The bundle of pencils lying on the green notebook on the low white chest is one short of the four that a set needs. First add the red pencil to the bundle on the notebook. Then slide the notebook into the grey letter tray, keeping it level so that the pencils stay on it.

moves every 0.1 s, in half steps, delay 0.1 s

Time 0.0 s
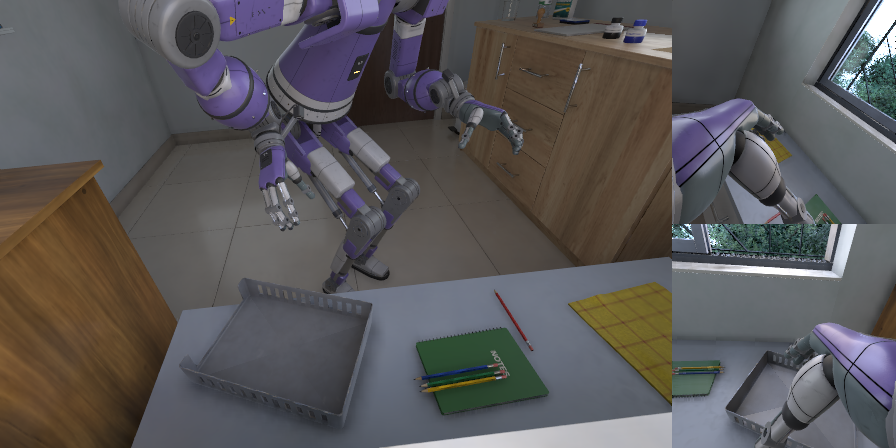C536 R473592394547586482477493403096t515488623i521606624m504606625r487607622e443504377 L581579429478547414404507528096t515512623i521394624m504394625r487393622e548570549

hold
Rm500498500
Ri498500500m500481499r500489501
Ri496500500m500456485r500458494
Ri495500500m502444462r502436467
Rm502458456r503448447
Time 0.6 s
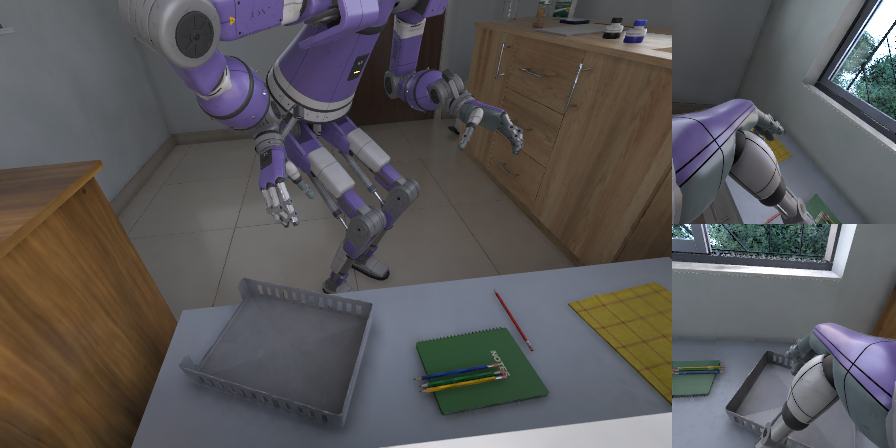C536 R473592394547586482477493403086t515488623i518605624m504573618r487578620e443504377 L581579429478547414404507529096t515512623i521394624m504394625r487393622e548570549

Ri498500500m502482468r502477457
Rr501496478
Rm500499494r500499493
Rm500500496r500500495
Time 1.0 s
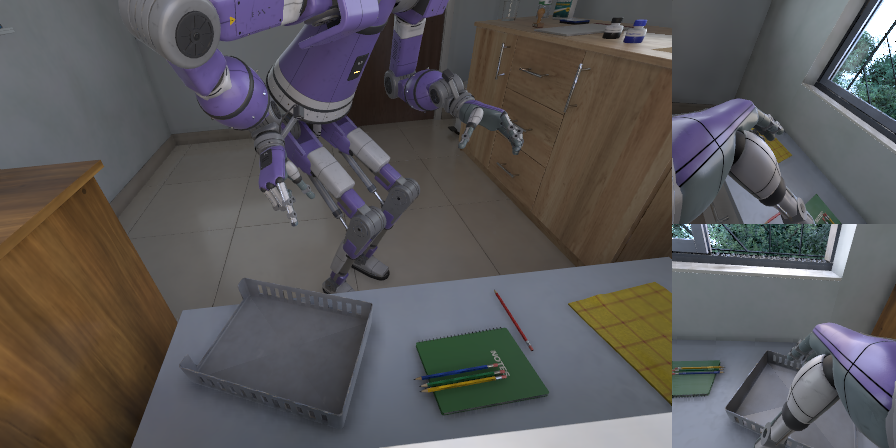C536 R473592394547586482477493403072t515488623i516605624m506544578r490540571e443504377 L581579429478547414404507529096t515512623i521394624m504394625r487393622e548570549

R500506500 L500506500e483506495
R500520500e495516503 L500522500e458522487
R500536500e495532503 L500538500e445536480
R500546500e495544503 L500548500e447540480
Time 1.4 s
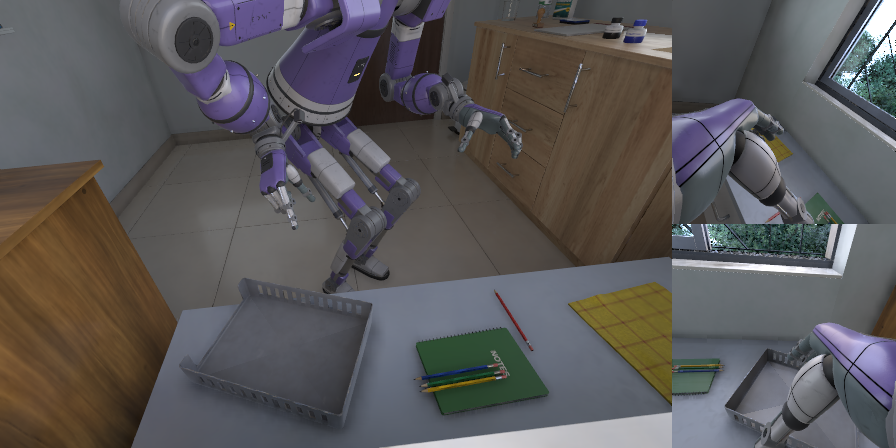C536 R473595394547586482477493403072t515488623i516605624m506544575r490540567e442506378 L581582429478547415404506529096t515512623i521394624m504394625r487393622e544572548

R498552501e495548505 L500552500e454540480
R500546500e500544500 L500546500e461538482
R502532501e511538490 L500530500e468536481
R500516500e511524490 L500514500e470526482
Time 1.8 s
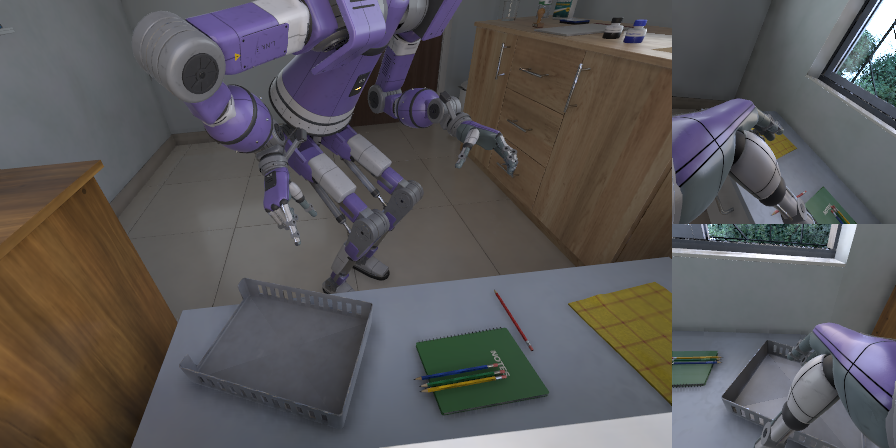C536 R473605394547586482477493403072t515488623i516605624m506544575r490540566e441516378 L581593429478547414404507529096t515512623i521394624m504394625r487393622e534580544

Le482508489
hold
hold
hold
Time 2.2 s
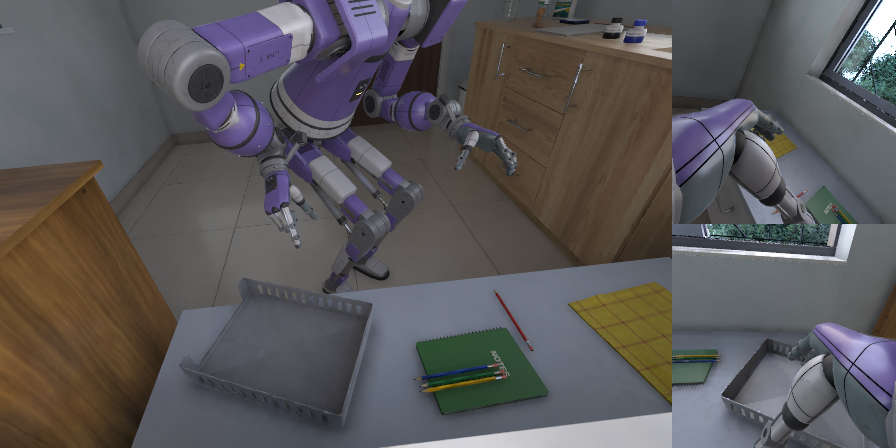C536 R473606395547586482477493403072t515488623i516605624m506544575r490540566e442519377 L581593429478547414404507529096t515512623i521394624m504394625r487393622e530584542

R520506501500494494500t500502500i500499500 L511500513502498501500e513498514
R542510505497486487500t500507502i500493502 L524500527504496499500e526496527
R564514508497478481500t500512501i500489501 L539502541506494500500e530492537
R584518510496470476500t500514500i499485498 L549502552506492500500e525488540
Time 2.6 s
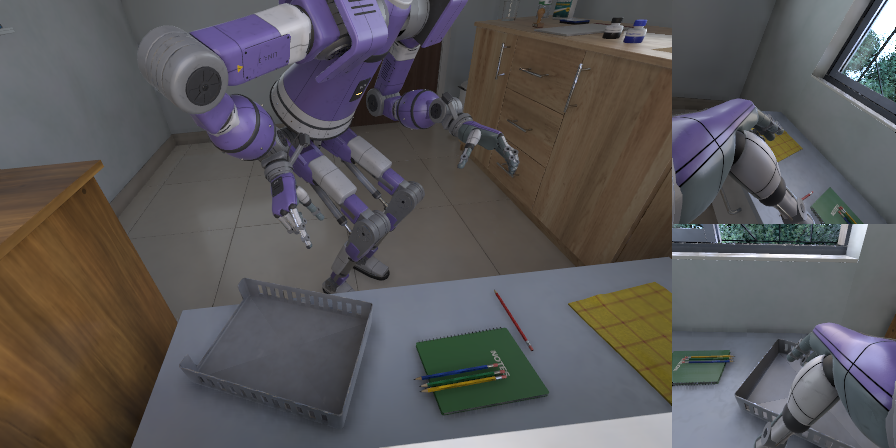C536 R479608395554583485484493402066t515492624i516601625m506544575r490540566e441520378 L585593433480549415404506527096t515512623i521394624m504394625r487393622e533583544

R604520513491462471500t500511497i500488495 L551502557507490498500e522484541
R616520516488456468500t500509492i500489487 L553500559509490498500e523482539
R618516516483454471500t500511484i501488484 L555500560509490498500
R618512516475452475500t501510485i501490488 L557502560508490500500
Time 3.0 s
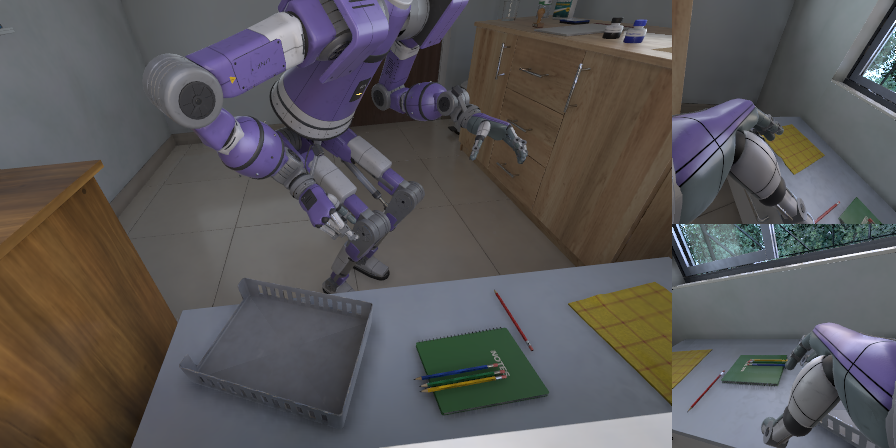C536 R503611399573568498510486402040t515508620i515583616m506544575r490540566e435528386 L596594446486554417402506520096t515512623i521394624m504394625r487393622e539580553

R613510517470450482500t501511490i501490495 L555502560508490500500
R606510515466452487500t501511496i501490499 L553502559509490498500
R602512512461454490500t501510499i501495500 L555500560509490498500
R599516509458458495500t501509499i501495500 L557502560509490498500
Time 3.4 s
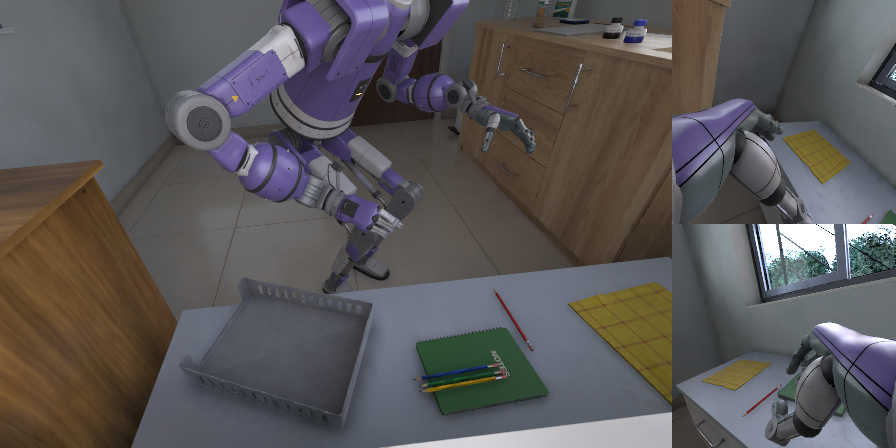C536 R527614402580559510539461417020t517522607i517569608m506544575r490540566e433542393 L609594459492559419401505514096t515512623i521394624m504394625r487393622e544575562

R596520504454462501500t499498499i500498499m500500499r500500499 L555502558509490498500
R594524497451464504500t500502498i501492497m500500497r500500497 L552502555507490498500
R590528488449468507500t500497500i500498500m500499500r500501500 L542500546506492500500
R587532481448472511500t501502501m500500501r500500501 L530502535504494499500
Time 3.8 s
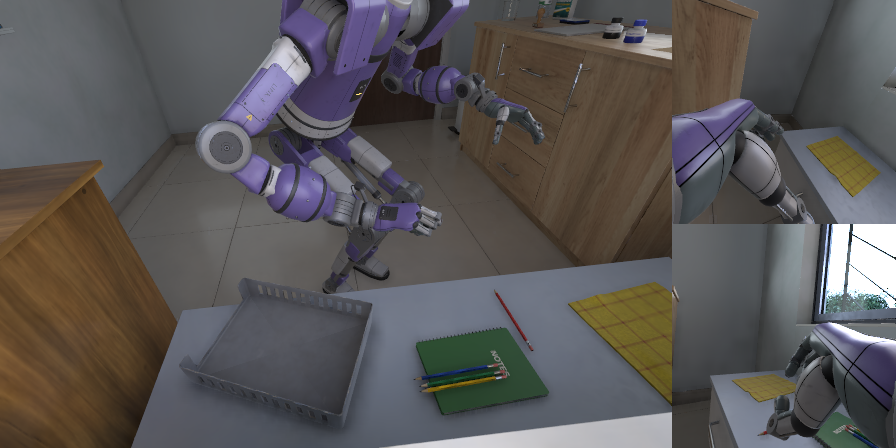C536 R548618403577564510559437449013t517525605i518564606m506544573r490540565e440557396 L620595471498563422400506507096t515512623i521394624m504394625r487393622e549569568

R586534471448478517500t500501501i500500501e555546494 L516502517502496499500
R585534460447482521500t500508498i501492497m500500498r500500498e559546497
R583534449446486523500t500502500i500501500m500501500r501500500 L500500500
R583532441448490526500m500500501r500500501
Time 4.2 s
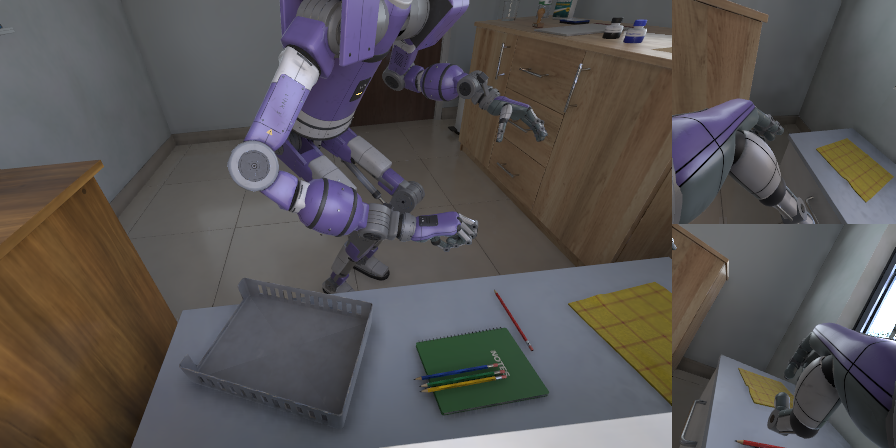C536 R566626395567574494573433486008t517529605i518561606m506543573r490540565e452568396 L623595475500564424400506505096t515512623i521394624m504394625r487393622e550567570

R585530435455492532500i499505502r500500501
R580534432467492539500e595590597
R558540443494492546500
R544540458521494547500
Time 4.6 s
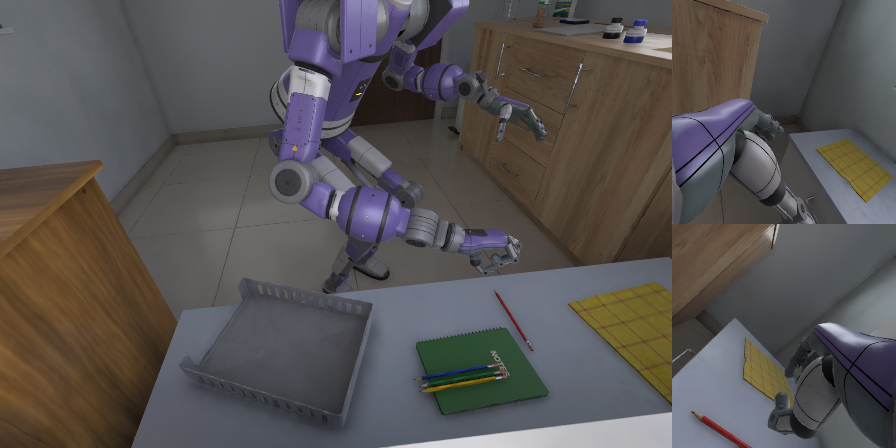C536 R584634380549584476587452510011t517528607i517566608m506543575r490540566e468584409 L623595475500564424400506505096t515512623i521394624m504394625r487393622e550567570

R536534472534494544500
R533532478536492543500
R527530482534494538500
R525528484527496532500
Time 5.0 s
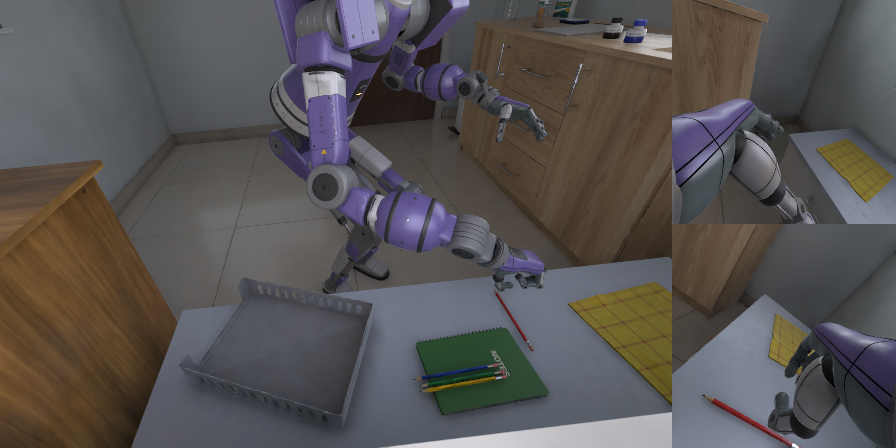C536 R590642375519598500598481507011t517528607i517566608m506543575r490540566e490585403 L623595475500564424400506505096t515512623i521394624m504394625r487393622e550567570

R518536488519496522500
R510546494512498511500
R502546499505500505500
R501536498499500502500
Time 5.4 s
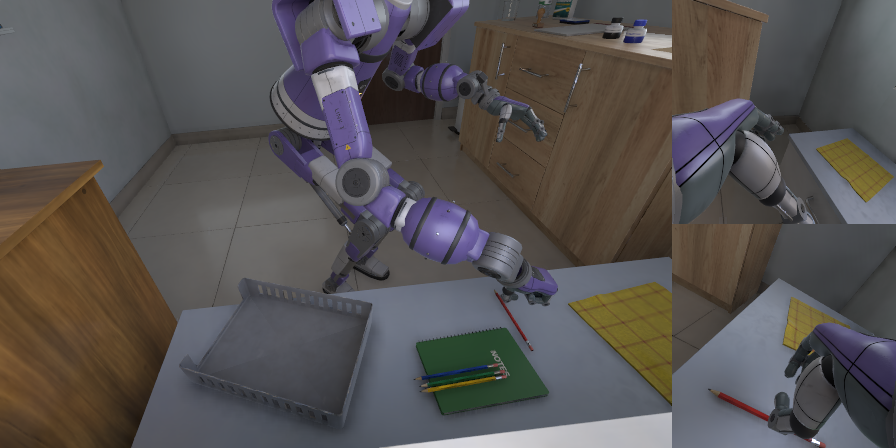C536 R593651374505599513600494507011t517528607i517566608m506543575r490540566e506581398 L623595475500564424400506505096t515512623i521394624m504394625r487393622e550567570

R498522499
hold
R500500500
hold
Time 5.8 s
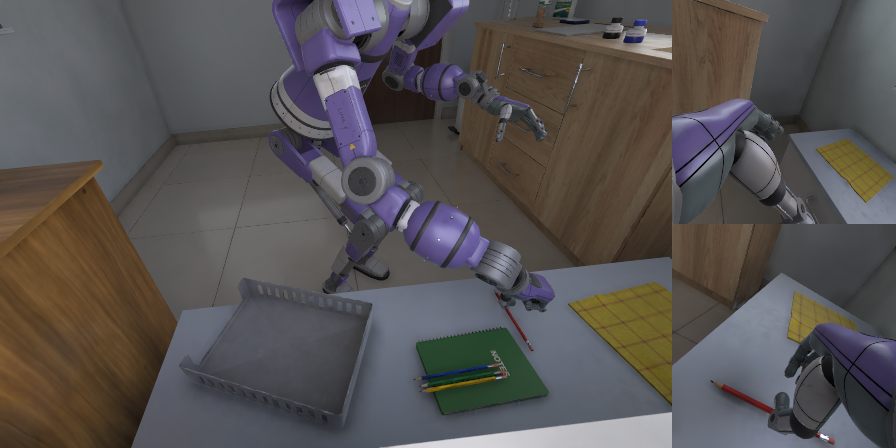C536 R592655373505599513600494507011t517528607i517566608m506543575r490540566e509581399 L623595475500564423400506505096t515512623i521394624m504394625r487393622e550567570

hold
R499504498
R497508497
R495508497
R495508497
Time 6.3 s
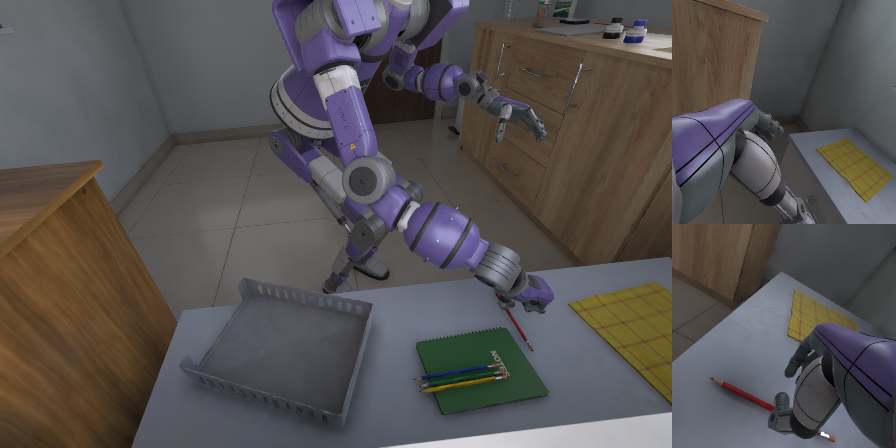C536 R592656373505599513600494507011t517528607i517566608m506543575r490540566e509581399 L623595475500564424400506505096t515512623i521394624m504394625r487393622e550567570

R495510497
R495508497
R495508497500498500500
R495510497
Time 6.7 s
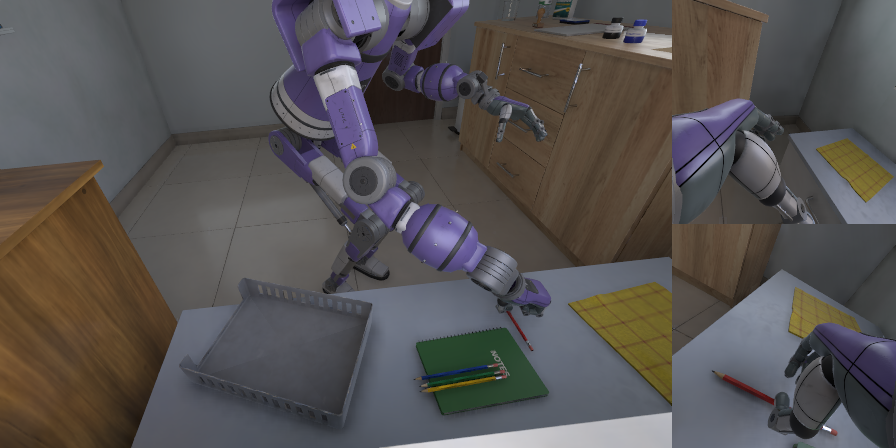C536 R591658372505599513600494507011t517528607i517566608m506543575r490540566e509581399 L623595475500564424400506505096t515512623i521394624m504394625r487393622e550567570

R495510497
R493510496
R495508497
R496510499
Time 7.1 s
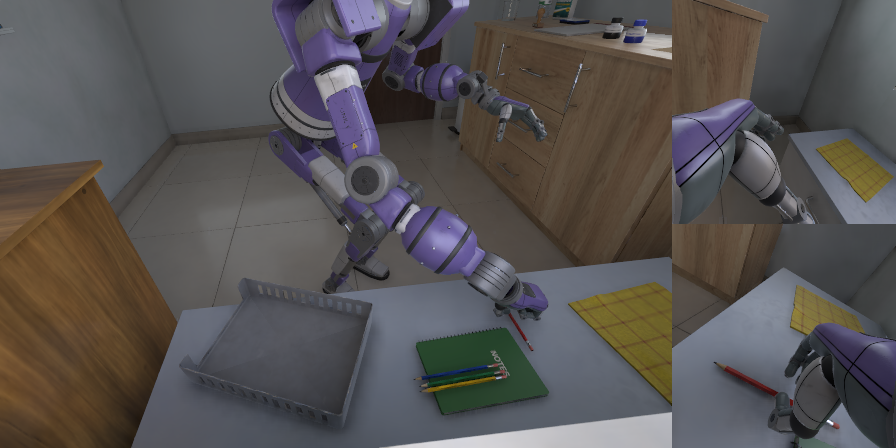C536 R590660371505599513599494508011t517528607i517566608m506543575r490540566e510580399 L623595475500564424400506505096t515512623i521394624m504394625r487393622e550567570

R496510499
R498510499
R501510498
R500512500
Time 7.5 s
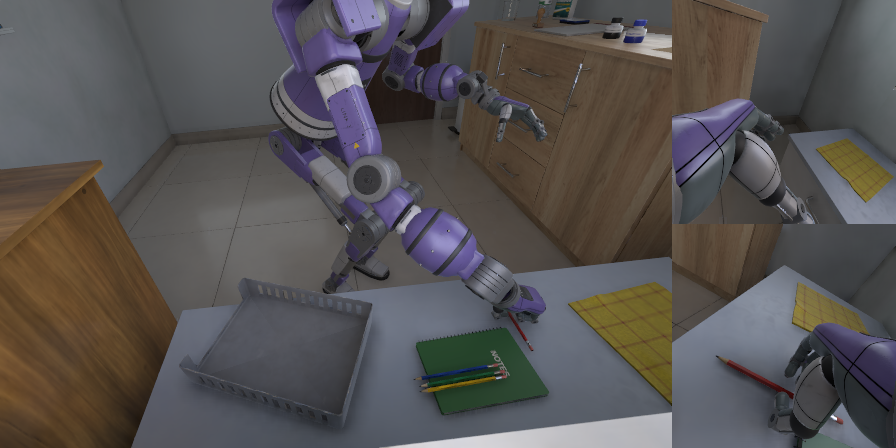C536 R589662371505599513599494508011t517528607i517566608m506543575r490540566e512580399 L623595475500564424400506505096t515512623i521394624m504394625r487393622e550567570

R500512500
R500510500
R500510500
R500512500
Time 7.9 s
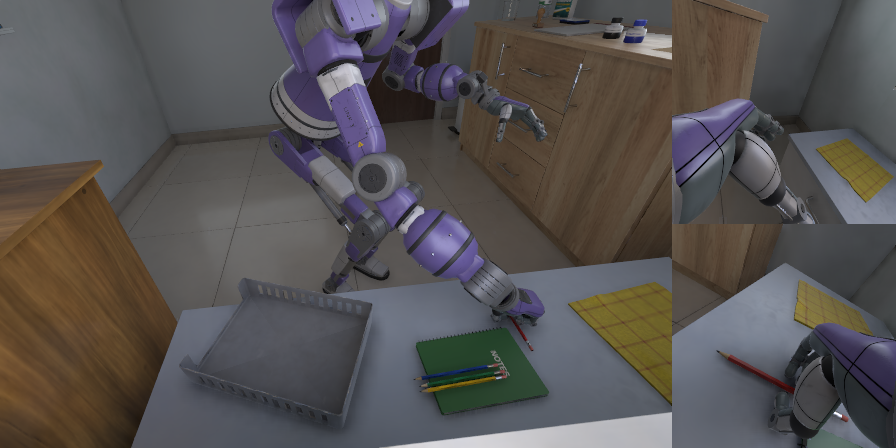C536 R589664371505599513599494508011t517528606i517566608m506543575r490540566e514579399 L623595475500564424400506505096t515512623i521394624m504394625r487393622e550567570

R500498500
R499498502t499500501
hold
hold
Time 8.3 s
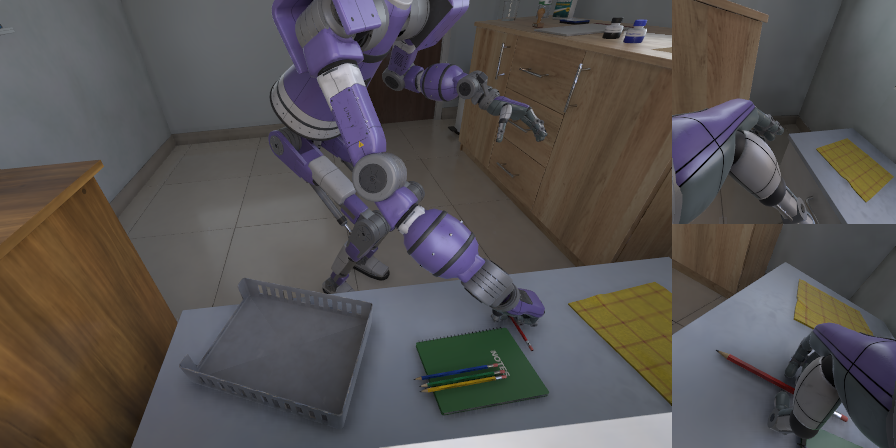C536 R589664371505599513599494508011t517528606i517566608m506543575r490540566e514579399 L623595475500564424400506505096t515512623i521394624m504394625r487393622e550567570

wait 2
Rt500505500i500495500
hold
Ri501495500
Ri501495500
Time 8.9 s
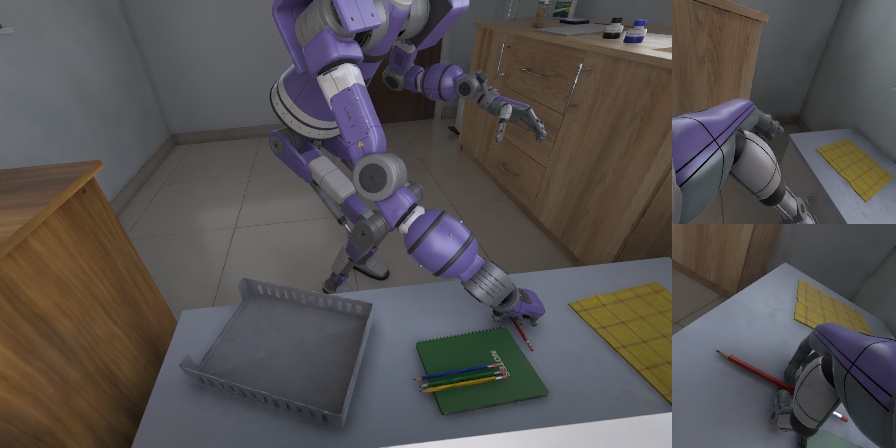C536 R589664371505599513599494508006t517532606i518563608m506543575r490540566e515579399 L623595475500564423400506505096t515512623i521394624m504394625r487393622e550567570

Rt500501500i501495500
Rt500501500i500495500
Rt500502500i500495500
Rt500503500i500495499
